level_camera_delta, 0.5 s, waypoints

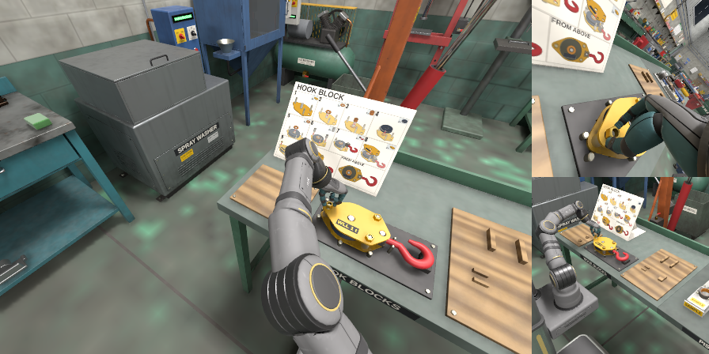R 191 519 425, 0 100 0, 100 0 -8, 9, tips 12 24 105, 13 54 105, 5 37 53. Base. Camera 589, 0 70 72, 100 0 0

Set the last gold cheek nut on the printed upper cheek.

R500496500500410500507t500495500i500505500m500500502 B500500500
